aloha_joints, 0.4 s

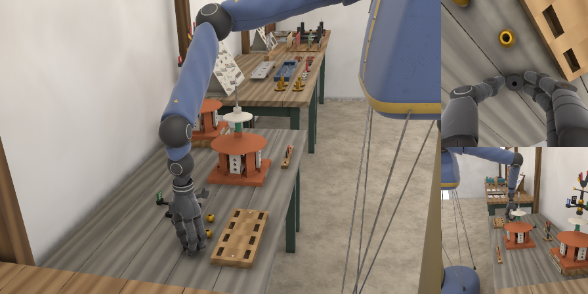R joints 80 -4 -124 78 -56 -5 39, 673 184 24, 1 0 -100, -71 71 -1, 37, tips 0 -30 176, 15 29 178, -15 28 178. Torso joints 841. Base. Camera 326 1248 784, 19 -91 -38, -98 -18 -6
[1.394, -0.072, -2.164, 1.368, -0.969, -0.079, 0.686, 0.24, 0.000, -0.030, 0.176, 0.015, 0.029, 0.178, -0.015, 0.028, 0.178, 0.841, 0.000, 0.000, 0.000]

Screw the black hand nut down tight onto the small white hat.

[1.394, -0.072, -2.164, 1.368, -0.969, -0.079, 0.686, 0.16, 0.000, -0.025, 0.176, 0.015, 0.021, 0.178, -0.015, 0.021, 0.178, 0.841, 0.000, 0.000, 0.000]
